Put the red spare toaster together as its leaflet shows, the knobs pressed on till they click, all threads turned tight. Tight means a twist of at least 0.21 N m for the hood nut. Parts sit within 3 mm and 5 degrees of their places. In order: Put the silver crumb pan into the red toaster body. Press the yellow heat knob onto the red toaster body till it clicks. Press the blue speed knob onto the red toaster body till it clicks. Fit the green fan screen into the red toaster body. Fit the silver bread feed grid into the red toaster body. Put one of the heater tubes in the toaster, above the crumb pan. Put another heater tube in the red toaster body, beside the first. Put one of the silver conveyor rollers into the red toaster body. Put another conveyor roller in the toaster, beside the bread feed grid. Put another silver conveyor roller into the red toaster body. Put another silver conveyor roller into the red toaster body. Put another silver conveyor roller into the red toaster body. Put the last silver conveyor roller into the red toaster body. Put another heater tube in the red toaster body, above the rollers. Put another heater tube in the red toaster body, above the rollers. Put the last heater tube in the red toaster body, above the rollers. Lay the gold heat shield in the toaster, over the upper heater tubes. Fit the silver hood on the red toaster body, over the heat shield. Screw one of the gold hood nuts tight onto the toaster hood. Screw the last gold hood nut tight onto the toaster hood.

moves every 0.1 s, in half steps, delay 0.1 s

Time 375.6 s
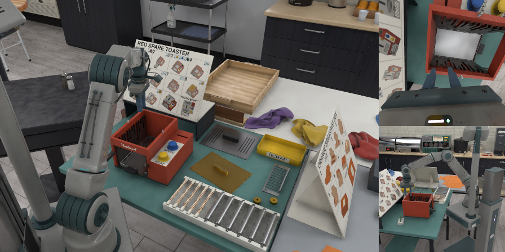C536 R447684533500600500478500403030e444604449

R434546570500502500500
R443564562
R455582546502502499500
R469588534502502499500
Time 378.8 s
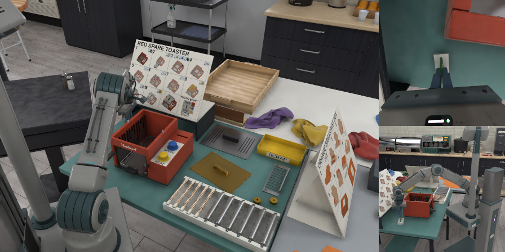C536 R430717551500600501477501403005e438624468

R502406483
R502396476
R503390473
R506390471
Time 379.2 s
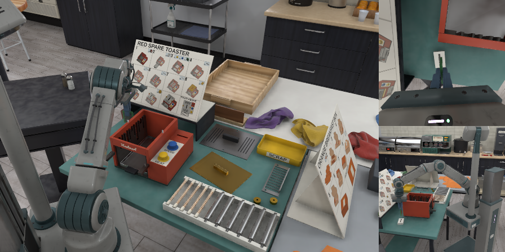C536 R431698547500600501477501403005e438614460

R518394467
R531400462
R552414459498504497500
R571430455497508495500
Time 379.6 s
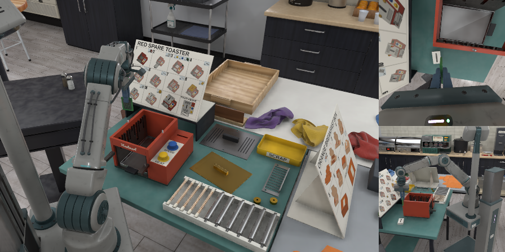C536 R435677540500600501477501403005e439604451

R589456454497512495500
R600474452497512495500
R605490454497512495500
R605496454496510493500
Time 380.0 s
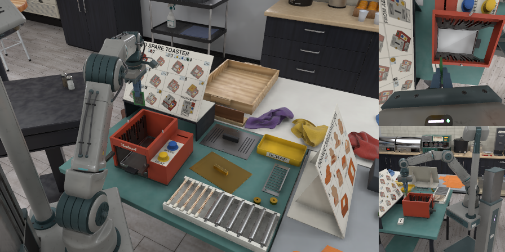C536 R453668531504600499469501405005e445599443

R608500455498512492500
R606502456499512494500
R603514455497512495500
R599530455496512493500
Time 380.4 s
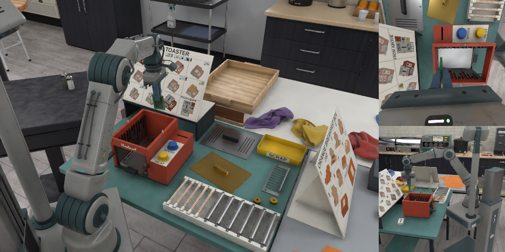C536 R475669522508600497462501408005e450597438

R585556459
R566574462498506497500
R544582472e528508500
R524578482
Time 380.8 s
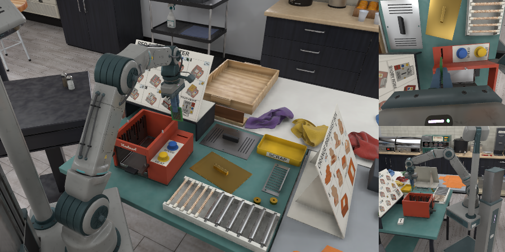C536 R491681513511599495457500410005e455598437

R510558490
R503536494
R501516497
hold
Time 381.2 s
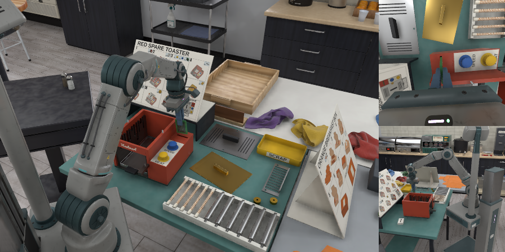C536 R493691512511599495457500410005e457599438

hold
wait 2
R500502500
R502504499
R502508499
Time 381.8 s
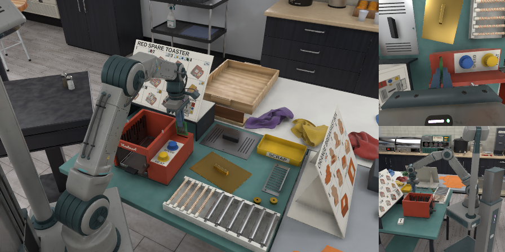C536 R493692511511599495457500410005e457599438

R502508499502500499500
R502508499
R500508500
R500508500
